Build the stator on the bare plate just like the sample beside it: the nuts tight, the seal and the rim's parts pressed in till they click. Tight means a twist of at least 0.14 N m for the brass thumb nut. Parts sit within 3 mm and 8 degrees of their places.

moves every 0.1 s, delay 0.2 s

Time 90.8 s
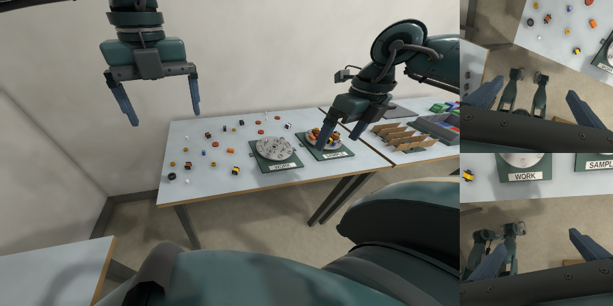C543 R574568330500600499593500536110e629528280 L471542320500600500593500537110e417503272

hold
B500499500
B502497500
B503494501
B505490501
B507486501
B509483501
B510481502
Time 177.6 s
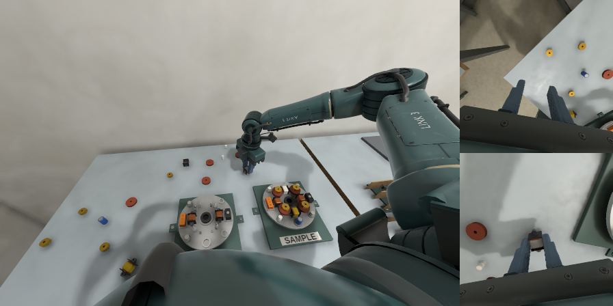C543 R522621353500600500554500416023e585533327 L373584272500600500574500568040e374539198

R475474472500508500500
R467480464499511500500e480484504
R462486459499513500500e472484506
R461490458500513500500
R461492457500513500500
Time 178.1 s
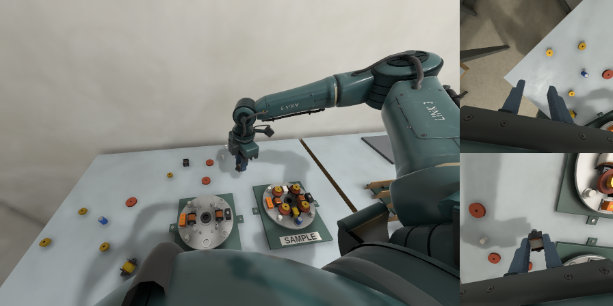C543 R512607342500600500545500411023e581525327 L373584272500600500574500568040e374539198

R462494458499513500500
R464497461499513501500
R468501466500511501500e463494501
R477505475500508500500
R486508484500505500500
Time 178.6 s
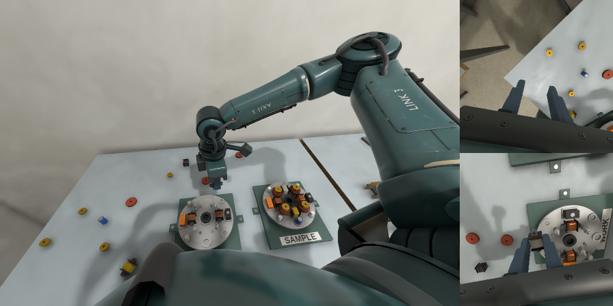C543 R492603320500600500522500402023e562520329 L373584272500600500574500568040e374539198

R494506493
hold
hold
hold
hold
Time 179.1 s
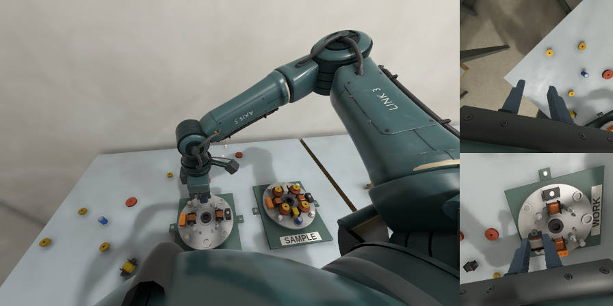C543 R485605312500600500514500401023e552520329 L373584272500600500574500568040e374539198

R501509499
R501518498
R500518498
R500511500
R500505500
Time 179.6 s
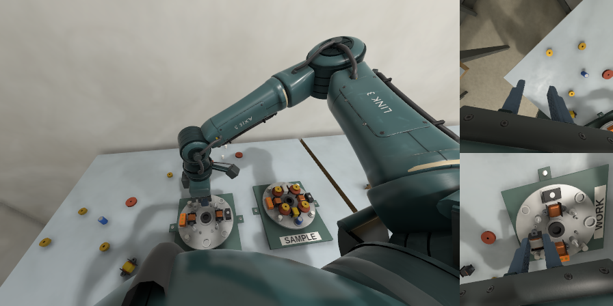C543 R485610311500600500514500401023e551522330 L373584272500600500574500568040e374539198

hold
R500500500
hold
R500500500499500499500
R500501500
R500502500
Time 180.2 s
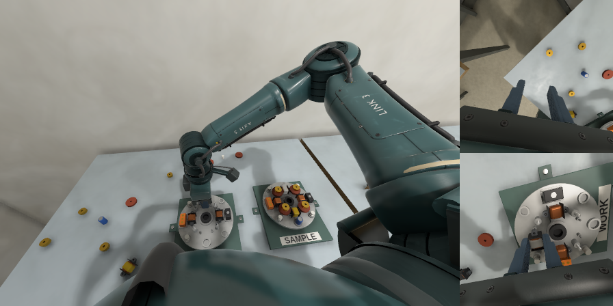C543 R486612311500600500514500401023e551524330 L373584272500600500574500568040e374539198

R500505500
R500507500
R500505500
hold
hold
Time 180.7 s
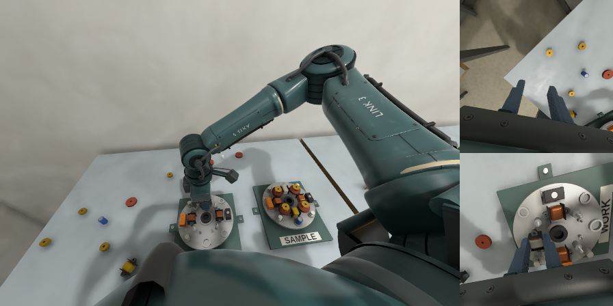C543 R486614311501600499514499401023e550525330 L373584272500600500574500568040e374539198

R500502500
R500503501
R500503501
hold
hold
R500500500
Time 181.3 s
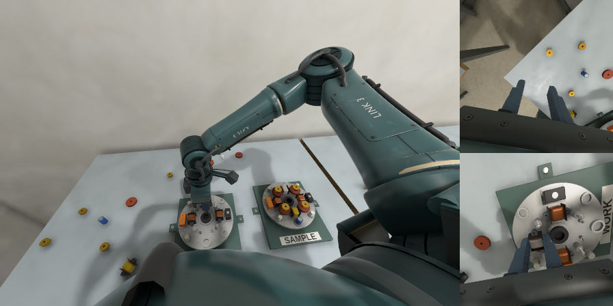C543 R485615311501600499514499401023e550526331 L373584272500600500574500568040e374539198

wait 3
R500500500500500500510
R500500500500500500507
hold
hold
R500499500
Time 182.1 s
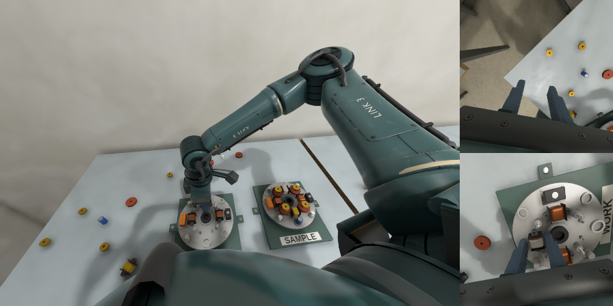C543 R486615311501600499514499401030e550526331 L373584272500600500574500568040e374539198

R500495500
R500490500499500500500
R500484500
R501481507500497500500
R504483524500490500500
R507489541500481500500
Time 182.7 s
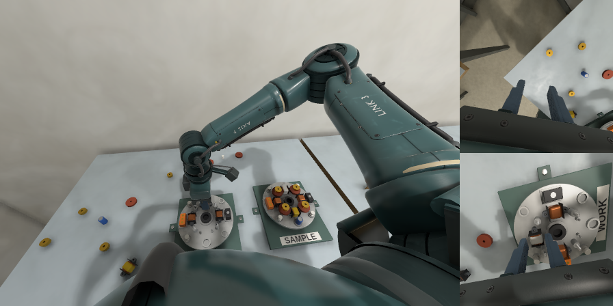C543 R485611311501600498514498401030e551524330 L373584272500600500574500568040e374539198

R510498554500472500500
R511505561500464500500
R512508563500459500500
R512509563501456500500e504513502
R511510562501456501500
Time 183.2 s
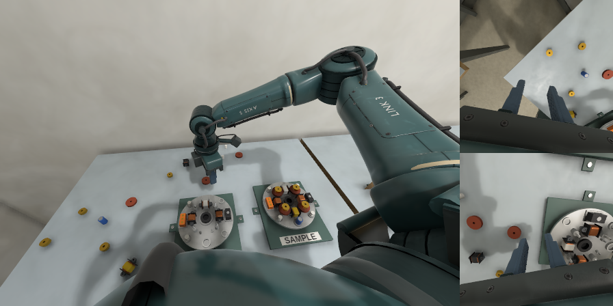C543 R489607334501600499552498414030e559526331 L373584272500600500574500568040e374539198

R510511560501458501500
R510513557501461501500
R508515547501467500500
R505516532501478500500
R502514518501487500500
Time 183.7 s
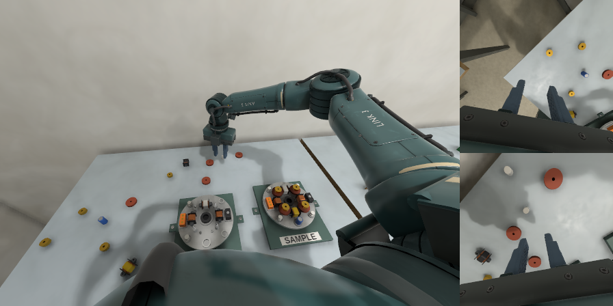C543 R494612363500600499595499468030e558536332 L373584272500600500574500568040e374539198

R500508508
hold
R499500500500500500500
hold
hold
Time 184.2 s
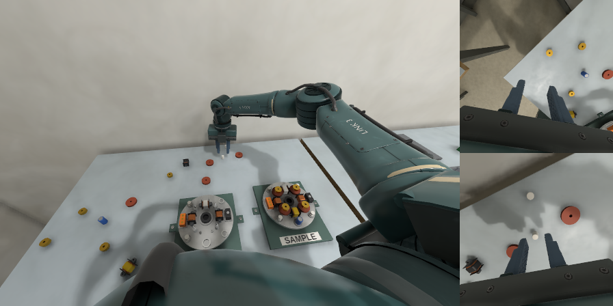C543 R496619376501600500600499496030e554542332 L373584272500600500574500568040e374539198

R499504499
R498509499501500501500
R498513499
R499514500500500500490
R500513500500500500500
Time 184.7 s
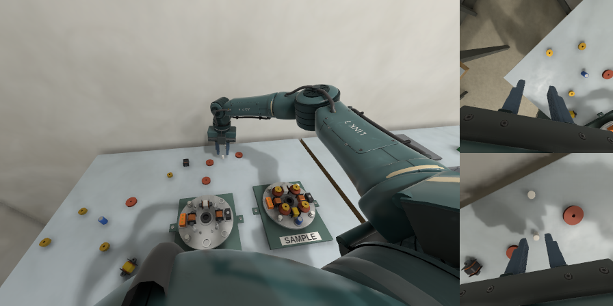C543 R496621376500600500600500496030e553542332 L373584272500600500574500568040e374539198

R500510500
hold
hold
R499500500500500500480
hold
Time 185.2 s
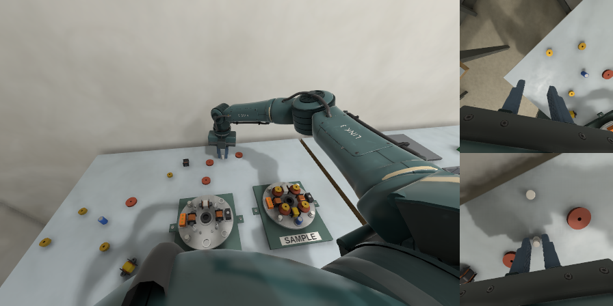C543 R496626375500600500600500496020e552546332 L373584272500600500574500568040e374539198

hold
hold
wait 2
R500496500
R501490500
R501482500
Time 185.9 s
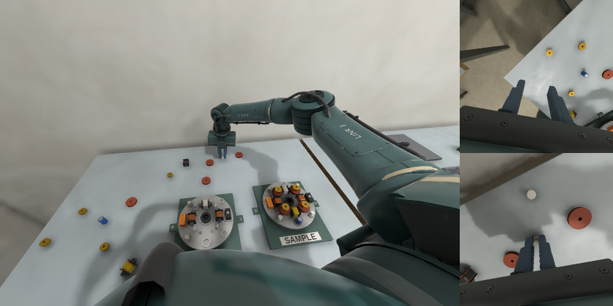C543 R495626375500600500600500496010e552546332 L373584272500600500574500568040e374539198

R500476497
R500470486
R502468472500499500500
R503473455e526473497
R504482443499498500500
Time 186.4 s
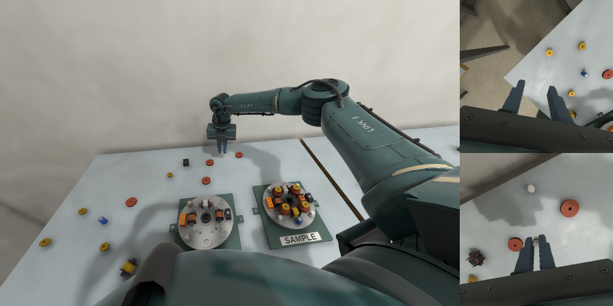C543 R496614371499600501600501497010e556539332 L373584272500600500574500568040e374539198

R504490437499498499500
R504494435499498499500
R503495435499498500500
R503495435499498500500e507490497
R503495435499498500500e500487497
